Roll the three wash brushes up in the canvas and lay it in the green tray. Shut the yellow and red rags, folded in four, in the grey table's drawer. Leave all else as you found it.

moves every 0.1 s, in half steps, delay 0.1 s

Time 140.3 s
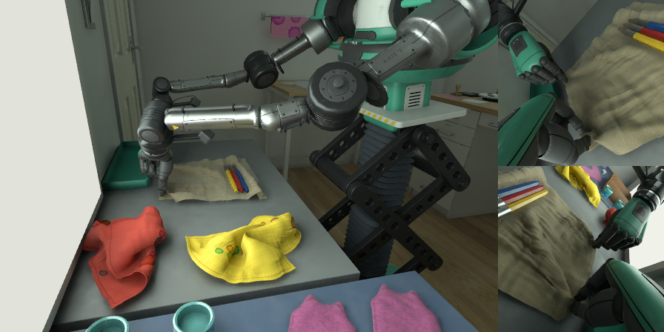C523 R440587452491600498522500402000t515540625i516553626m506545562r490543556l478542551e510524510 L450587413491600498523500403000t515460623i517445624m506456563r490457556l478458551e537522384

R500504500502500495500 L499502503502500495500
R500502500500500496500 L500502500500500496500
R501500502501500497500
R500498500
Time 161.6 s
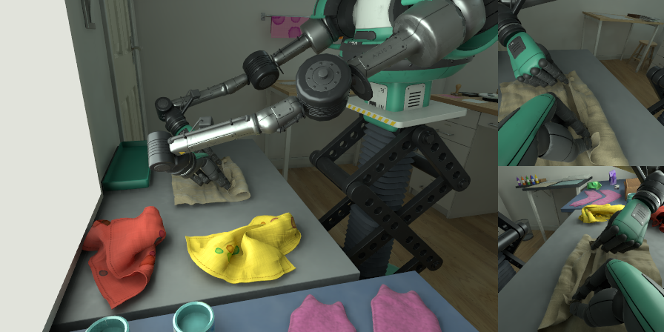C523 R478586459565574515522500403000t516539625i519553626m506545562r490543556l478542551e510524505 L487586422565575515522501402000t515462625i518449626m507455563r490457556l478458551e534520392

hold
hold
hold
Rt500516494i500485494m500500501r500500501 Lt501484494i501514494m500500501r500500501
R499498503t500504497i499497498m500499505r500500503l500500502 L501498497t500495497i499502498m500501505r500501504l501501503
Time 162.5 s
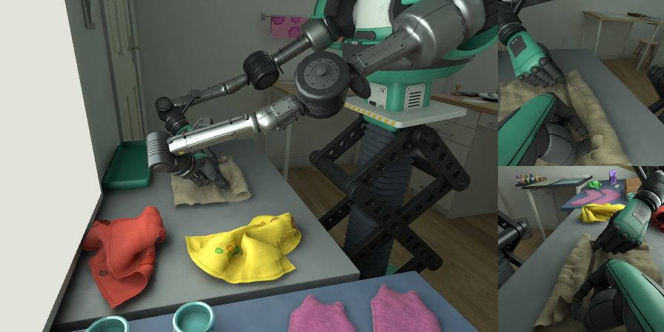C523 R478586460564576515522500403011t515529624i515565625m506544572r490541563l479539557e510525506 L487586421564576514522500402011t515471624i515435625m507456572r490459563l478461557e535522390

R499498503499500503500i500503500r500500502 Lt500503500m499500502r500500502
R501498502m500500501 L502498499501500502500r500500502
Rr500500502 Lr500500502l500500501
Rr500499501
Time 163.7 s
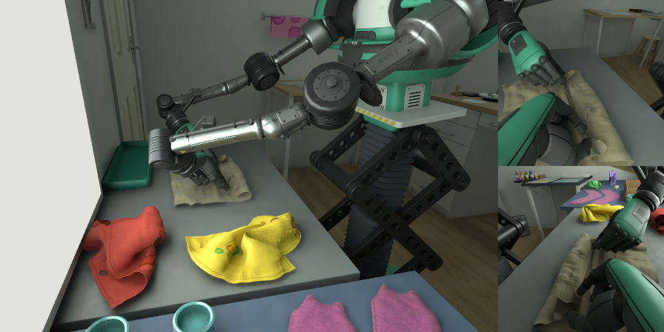C523 R477586460560579514522500403015t515527624i515568625m506544574r490540566l478539559e511526510 L486586421560579514523500403001t515465622i516442623m506456569r490459561l479460556e538525385

R486486507495500522500 L490486489495500522500t500508502i499492502m500501504r500500502l500502503
R488484508494500525500 L490482489494500525500t500508502i499492502m500502504
R490484507494500521500 L494482492494500521500r500500503l500501503
R495490504496500511500 Lm500500502r500500502l500500502
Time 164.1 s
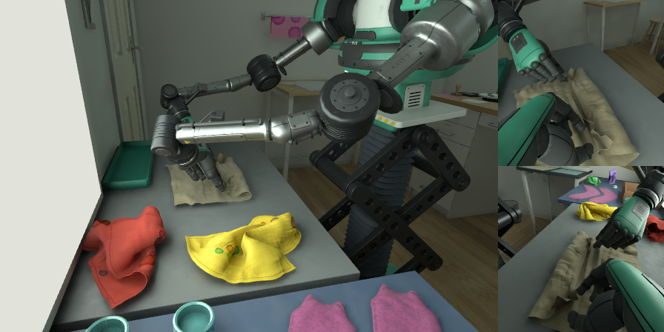C523 R473583462546588511522500403015t515527624i515568625m506544574r490540566l478539559e514528519 L483583418546588510522500402012t515473624i515434626m506458573r490460563l479462558e544528376

R498496501 Lt500501500r500500502
hold
R500500500 Lm500499501r500500502
hold
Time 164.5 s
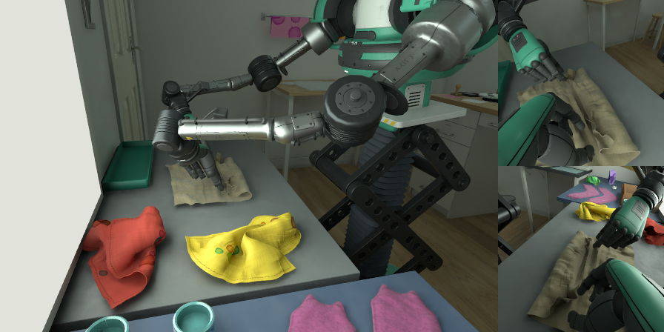C523 R473583462545589510522500403015t515527624i515568625m506544574r490540566l478539559e514529520 L483583418546588510522500402014t515474624i515432626m506457574r490460566l479461559e544528376

hold
R496496497500500504500t500497500i500502500 L497496499498500505500t500503500i500497500
R491492495498500510500 L491492495496498511500
R482486495495498518500 L483486493495498518500
R477480494493498526500 L476482492494496525500
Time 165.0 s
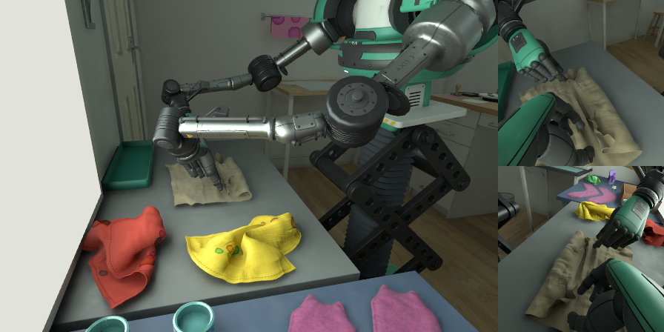C523 R471582461541591509522500403018t515524624i516570625m506544574r490540566l478539559e514528521 L482582418541591509523499403018t515476624i515430626m506456574r490460566l479461559e545528374

R471478492493498530500 L472478489493496530500
R471480490493498530500 L471480490493496530500
R467484487494498528500 L469484491494498528500
R464490486494498523500 L468490493494498523500
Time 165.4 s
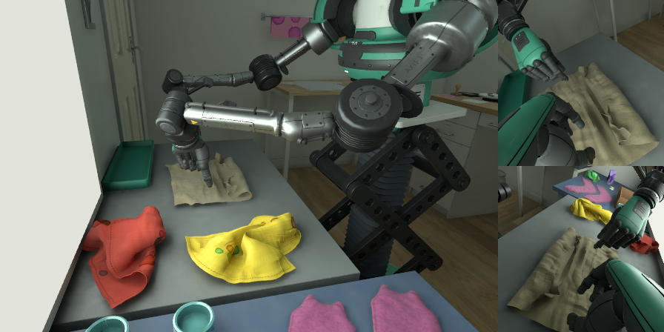C523 R465578459521598505524500403018t515524624i516570625m506544574r490540566l478539559e515528524 L475578416521598505526500403019t515477624i515430626m506456574r490460566l479461559e548529369

R461494484494498519500 L466496494494498521500
R460498482495498518500 L467500496495498518500
R463502483496498515500 L467500496496498515500
R467502483496498515500 L471500496495498513500
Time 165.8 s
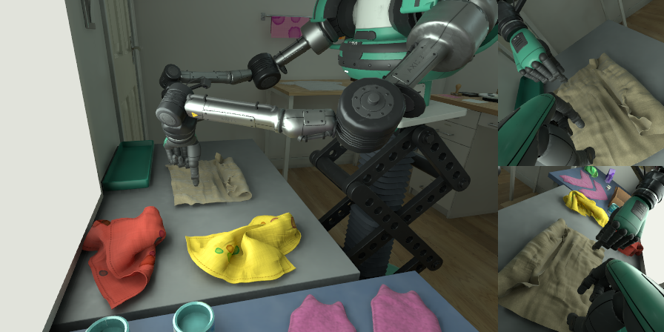C523 R456577455507600502526500403018t515524624i516570625m506544574r490540566l478539559e513526520 L467577414507600502527500404019t515477624i515430626m506456574r490460566l479461559e547528370

R474500488496500511500 L479500497496498511500
R482498491497500508500 L487500500499500507500
L494500501500500504500
hold
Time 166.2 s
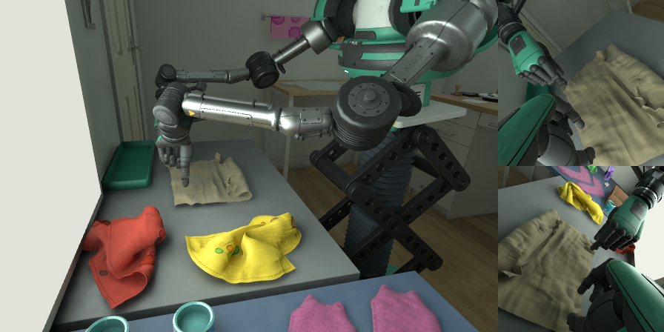C523 R451577453500600500526500403018t515524624i516570625m506544574r490540566l478539559e512526518 L463577414501600500527500404019t515477624i515430626m506456574r490460566l479461559e547528370

hold
R500500500
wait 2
R499502498 L499500498
R498504496500498500500 L497504499
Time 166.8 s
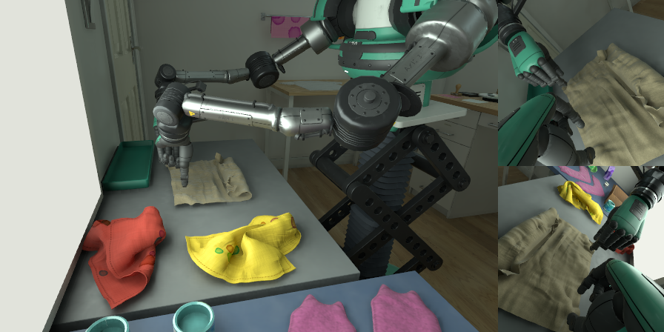C523 R451577453500600500526500403018t515524624i516570625m506544574r490540566l478539559e512526518 L463578414500600500528500404019t515477624i515430626m506456574r490460566l479461559e547528370

R496508493500496500500 L495508498
R493512490500496500500 L492512497500502500500
R492514488500494500500 L491514495
R492514488500494500500 L490514494
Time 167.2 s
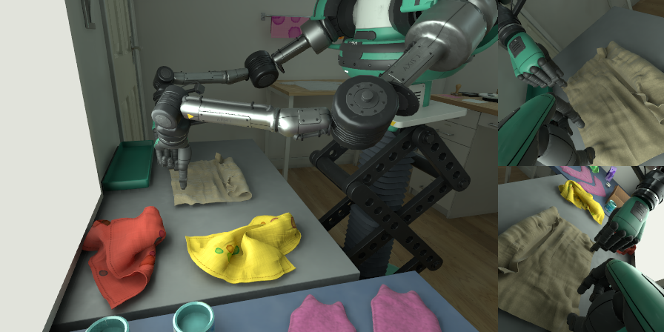C523 R449580451500600500528500404018t515524624i516570625m506544574r490540566l478539559e510524514 L461580413500600500527500404019t515477624i515430626m506456574r490460566l479461559e545527372

R491514487500494500500 L490514494
R492514488501494502500 L491514495500502500500
R492514488501494502500 L492516497
R494516492500496500500 L494516496
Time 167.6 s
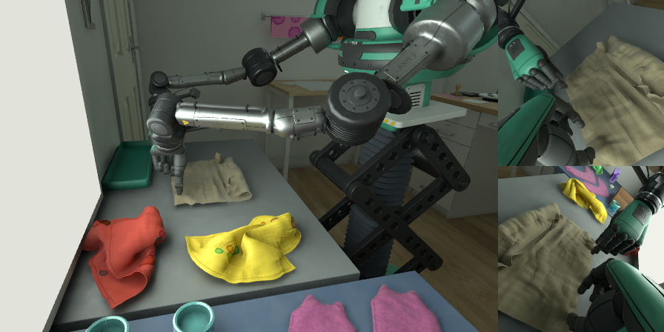C523 R448583449500600500533500406018t515524624i516570625m506544574r490540566l478539559e509522508 L459583412500600500526500403019t515477624i515430626m506456574r490460566l479461559e543526375

R495516494 L495516498
R498516496 L497514499
R500512500 L498512501
R500508500 L500508500
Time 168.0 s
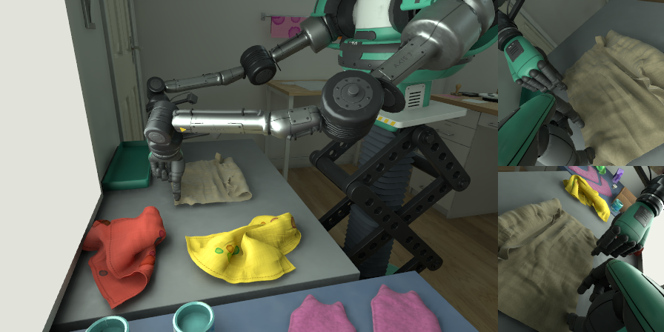C523 R447586448500600500534500406018t515524624i516570625m506544574r490540566l478539559e508521504 L458586412500600500526500403019t515477624i515430626m506456574r490460566l479461559e542526376

hold
L500500500
hold
hold
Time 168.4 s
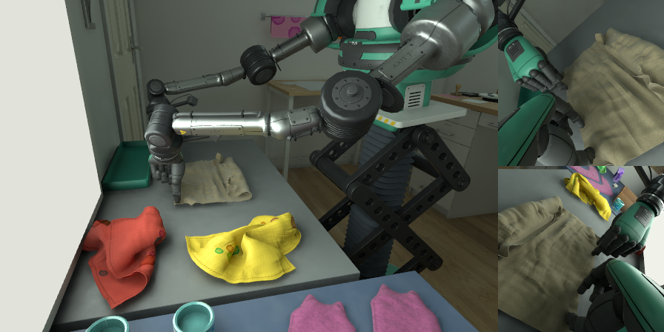C523 R447587448500600500534500406018t515524624i516570625m506544574r490540566l478539559e508521504 L458587412500600500526500403019t515477624i515430626m506456574r490460566l479461559e542526377

R500500500
hold
R500500500 L500500500
R500502500 L500502500
hold
R500502500
